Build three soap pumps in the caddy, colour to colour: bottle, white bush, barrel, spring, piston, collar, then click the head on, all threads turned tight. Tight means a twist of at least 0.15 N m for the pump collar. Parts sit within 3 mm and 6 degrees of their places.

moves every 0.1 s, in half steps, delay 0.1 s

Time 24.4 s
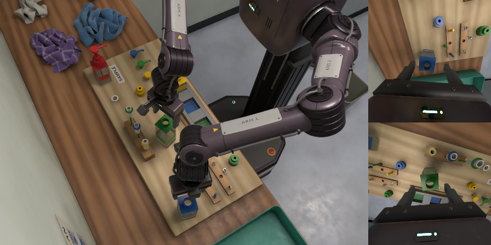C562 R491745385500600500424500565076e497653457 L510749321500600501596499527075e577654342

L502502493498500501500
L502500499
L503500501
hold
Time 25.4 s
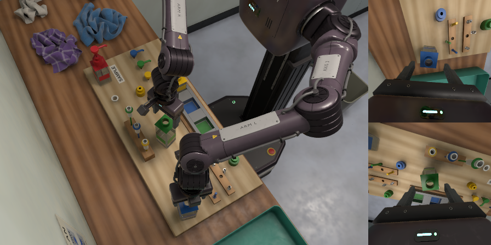C562 R491745385500600500424500565076e497653458 L510750319500600500596500526075e577654342

L500496506
hold
hold
hold
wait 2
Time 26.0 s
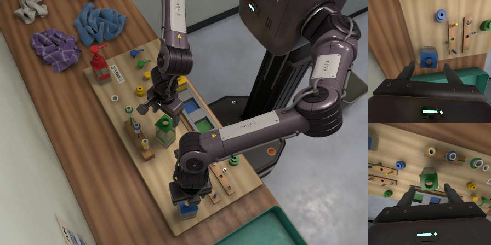C562 R491744386500600500424500565076e497653458 L510750319500600500596500526075e577654342

hold
R501506502
R502512499
R503518501
R501522504
R501526504
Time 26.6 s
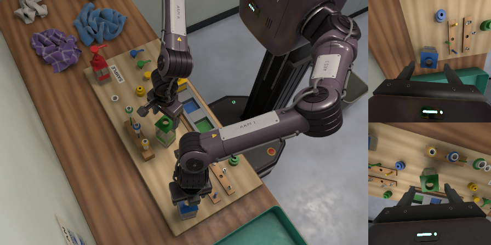C562 R491747385500600500424500566076e497655457 L510750319500600500596500526075e577654342

R501530504
R501536504
R501538504
R501528504
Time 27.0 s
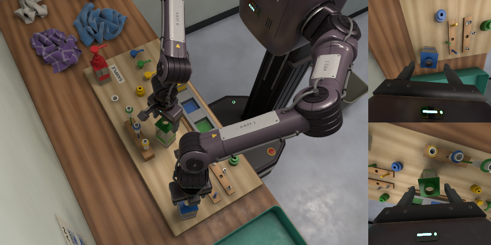C562 R491754385500600500424500565076e497659456 L510750319500600500596500526075e577654342

R501518504
hold
hold
hold
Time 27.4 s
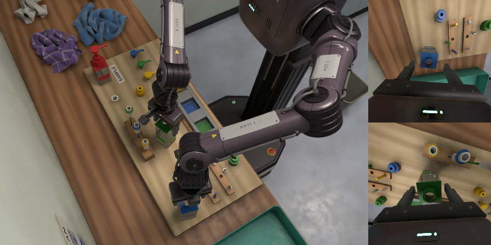C562 R491759385500600500424500565076e497662455 L510750319500600500596500526075e577654342

R501498504500500500474e510496491
Re510496491
hold
hold
